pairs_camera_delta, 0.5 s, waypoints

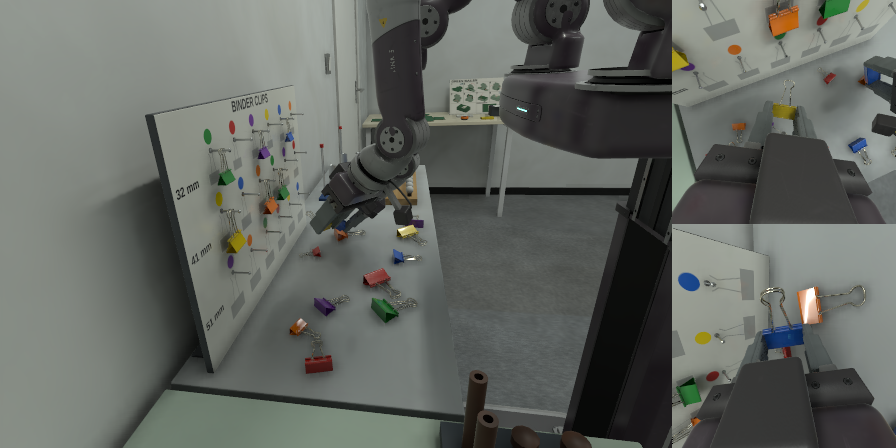R 6 -11 947, -64 56 53, 77 53 37, 50. L -19 -4 689, -52 56 65, 65 -23 72, 31. Base. Camera 425, -5 -92 -39

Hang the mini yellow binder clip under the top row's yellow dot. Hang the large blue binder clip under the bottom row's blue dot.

R: position x=-9 y=-15 z=+39 rotation rx=+31.9 ry=-30.9 rz=-17.1 grip=-10 | L: position x=-30 y=-143 z=+71 rotation rx=+20.0 ry=-33.9 rz=+23.6 grip=-31 | base forward=+0 left=+0 turn_left=+0.0
